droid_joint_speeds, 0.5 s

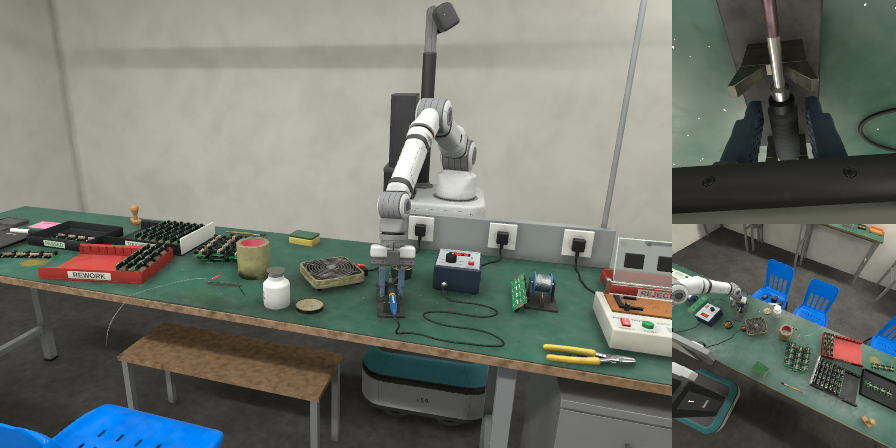R joints 102 60 69 8 39 -29, -78 -712 35, 4 -23 -97, 98 19 -1, 34. Torso joints 466. Base. Camera 65 -1839 569, -24 92 -30, 97 25 0

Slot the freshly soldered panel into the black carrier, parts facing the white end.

[-0.08, -0.31, 0.27, -0.16, 0.02, 0.21, 0.69, 0.000, 0.000, 0.000, 0.000]
